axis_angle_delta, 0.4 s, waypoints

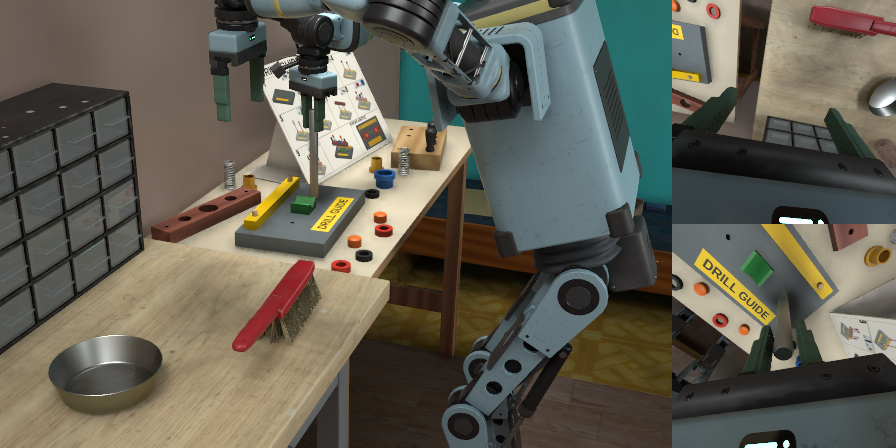R 492 -77 213, 0 0 -100, 88 -47 0, 28. L 408 438 404, 0 0 -100, 0 100 0, 110. Base. Camera -208 1658 786, 32 -86 -40, -94 -35 0

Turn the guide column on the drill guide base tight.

right position: 0.0 0.0 0.0; rotation: -0.02 0.01 1.00 0.1; gripper: 0.0
left position: 0.0 0.0 0.0
